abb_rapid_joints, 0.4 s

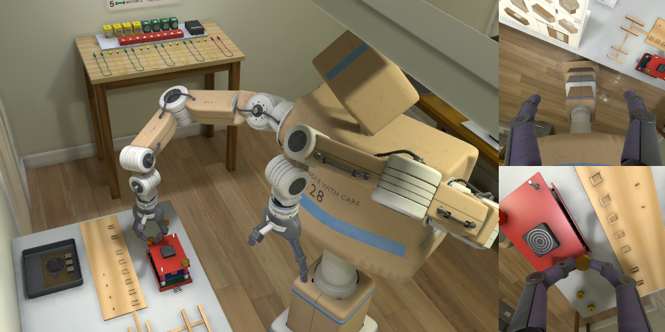R joints 30 75 -53 95 -69 -15 158, 265 -509 915, 0 0 -100, 56 -83 0, 19, tips 0 -17 146, 0 19 146. L joints 129 -12 -95 91 -75 38 -74, 284 -21 1233, 0 0 -100, 0 -100 0, 126, tips 0 75 146, 0 -74 147. Torso joints 661. Base. Camera 915 409 2095, -60 -50 -62, -67 74 5
T_ROB_R: MoveAbsJ [30.1,74.6,-53.2,94.7,-68.9,-15.1,158.2], vmax, fine, tool0;
T_ROB_R: g_MoveTo 18.9;
T_ROB_R: Set_thumb [0.0,-17.0,146.2];
T_ROB_R: Set_index [0.0,18.5,146.3];
T_ROB_L: MoveAbsJ [129.0,-11.7,-95.2,90.7,-75.0,37.8,-74.2], vmax, fine, tool0;
T_ROB_L: g_MoveTo 126.1;
T_ROB_L: Set_thumb [0.0,74.6,146.0];
T_ROB_L: Set_index [0.0,-74.0,146.6];
Set_torso [660.9];
Set_base [0.0,0.0,0.0];

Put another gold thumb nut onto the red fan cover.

T_ROB_R: MoveAbsJ [31.6,74.5,-54.8,94.5,-68.9,-14.9,134.9], vmax, fine, tool0;
T_ROB_R: g_MoveTo 28.7;
T_ROB_R: Set_thumb [0.0,-22.8,146.4];
T_ROB_R: Set_index [0.0,24.8,146.7];
T_ROB_L: MoveAbsJ [129.1,-11.7,-95.2,90.6,-75.0,37.8,-74.2], vmax, fine, tool0;
Set_base [0.3,0.1,0.0];
